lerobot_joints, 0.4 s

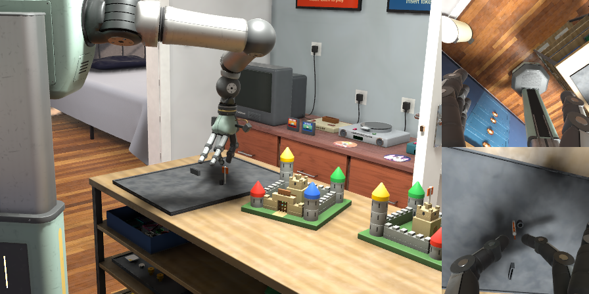R joints 66 77 -86 101 -73 -7 -36, 408 -465 93, -5 2 -100, -86 51 5, 17, tips 0 -18 145, 23 99 132, 0 16 146, -23 98 133. L joints 143 38 -130 107 -76 36 -120, 499 252 424, 0 0 -100, 0 -100 0, 126, tips 0 76 145, 23 -74 147, 0 -74 147, -23 -74 147. Torso joints 856. Base. Camera -1348 -641 613, 96 10 -26, 11 -99 1
{"right_j1.pos": 65.6, "right_j2.pos": 76.6, "right_j3.pos": -86.0, "right_j4.pos": 101.0, "right_j5.pos": -73.5, "right_j6.pos": -7.0, "right_j7.pos": -36.5, "right_grip.pos": 13, "right_thumb_x.pos": 0.0, "right_thumb_y.pos": -18.1, "right_thumb_z.pos": 144.6, "right_index_x.pos": 23.0, "right_index_y.pos": 99.1, "right_index_z.pos": 132.3, "right_middle_x.pos": 0.0, "right_middle_y.pos": 16.4, "right_middle_z.pos": 146.4, "right_ring_x.pos": -23.0, "right_ring_y.pos": 97.7, "right_ring_z.pos": 133.4, "left_j1.pos": 142.8, "left_j2.pos": 38.0, "left_j3.pos": -130.0, "left_j4.pos": 107.5, "left_j5.pos": -75.5, "left_j6.pos": 36.5, "left_j7.pos": -120.3, "left_grip.pos": 100, "left_thumb_x.pos": 0.0, "left_thumb_y.pos": 75.7, "left_thumb_z.pos": 144.9, "left_index_x.pos": 23.0, "left_index_y.pos": -74.0, "left_index_z.pos": 146.6, "left_middle_x.pos": 0.0, "left_middle_y.pos": -74.0, "left_middle_z.pos": 146.6, "left_ring_x.pos": -23.0, "left_ring_y.pos": -74.0, "left_ring_z.pos": 146.6, "t1.pos": 855.8, "forward.pos": 0.0, "left.pos": 0.0, "turn_left.pos": 0.0}

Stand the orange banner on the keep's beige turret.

{"right_j1.pos": 63.9, "right_j2.pos": 75.6, "right_j3.pos": -86.7, "right_j4.pos": 99.2, "right_j5.pos": -71.2, "right_j6.pos": -7.5, "right_j7.pos": -37.5, "right_grip.pos": 14, "right_thumb_x.pos": 0.0, "right_thumb_y.pos": -18.6, "right_thumb_z.pos": 144.7, "right_index_x.pos": 23.0, "right_index_y.pos": 102.4, "right_index_z.pos": 129.1, "right_middle_x.pos": 0.0, "right_middle_y.pos": 16.6, "right_middle_z.pos": 146.4, "right_ring_x.pos": -23.0, "right_ring_y.pos": 102.5, "right_ring_z.pos": 128.8, "left_j1.pos": 142.8, "left_j2.pos": 38.0, "left_j3.pos": -130.0, "left_j4.pos": 107.5, "left_j5.pos": -75.5, "left_j6.pos": 36.5, "left_j7.pos": -120.3, "left_grip.pos": 100, "left_thumb_x.pos": 0.0, "left_thumb_y.pos": 75.7, "left_thumb_z.pos": 144.9, "left_index_x.pos": 23.0, "left_index_y.pos": -74.0, "left_index_z.pos": 146.6, "left_middle_x.pos": 0.0, "left_middle_y.pos": -74.0, "left_middle_z.pos": 146.5, "left_ring_x.pos": -23.0, "left_ring_y.pos": -74.0, "left_ring_z.pos": 146.6, "t1.pos": 855.7, "forward.pos": 0.1, "left.pos": 0.1, "turn_left.pos": 0.0}
